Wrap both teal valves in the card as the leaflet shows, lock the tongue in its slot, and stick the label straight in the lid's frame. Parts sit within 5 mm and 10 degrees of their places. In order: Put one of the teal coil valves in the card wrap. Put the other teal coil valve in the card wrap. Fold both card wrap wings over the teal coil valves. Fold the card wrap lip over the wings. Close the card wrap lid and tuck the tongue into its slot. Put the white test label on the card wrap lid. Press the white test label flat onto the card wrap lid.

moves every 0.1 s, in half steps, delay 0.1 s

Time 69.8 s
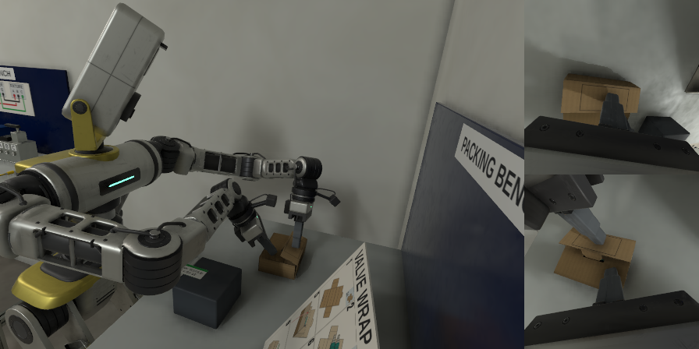C520 R517618428559580511518500402000e465574353 L532615432491596474469472409000e497583503

L506504499
L504506498
L502506500
L498508502
L498510502
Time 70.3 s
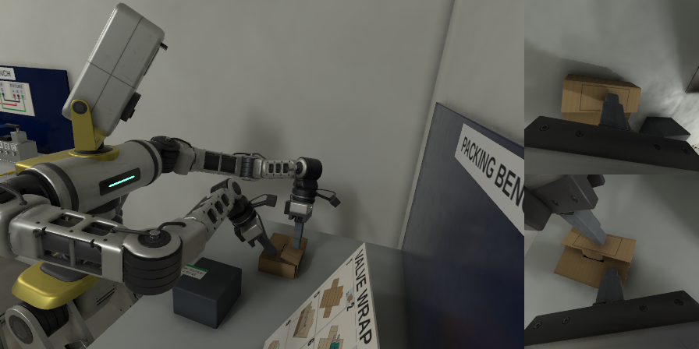C520 R518618428559580511518500402000e465574353 L532616432491596474469472409000e497584503

L498512502
L498512502
L498510502
L500510500
hold
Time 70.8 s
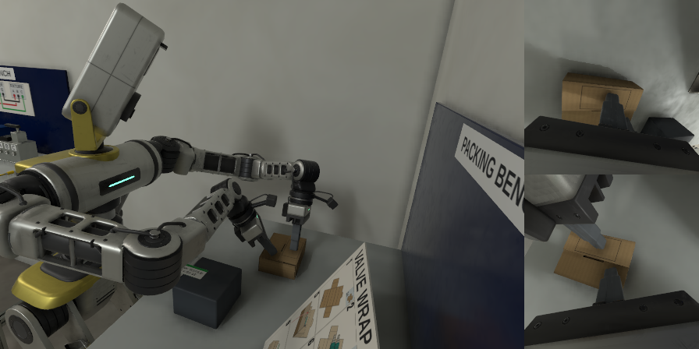C520 R518618428559580511518500402000e465574353 L531618432491596474469472409000e496584504

hold
R498492498 L500488500
R495468491 L498468500502502498511
R488446468500498502500 L496454498503514490500
R477438441500494502500 L490454499508524485516
R473442422500490504500 L488456499508528483500
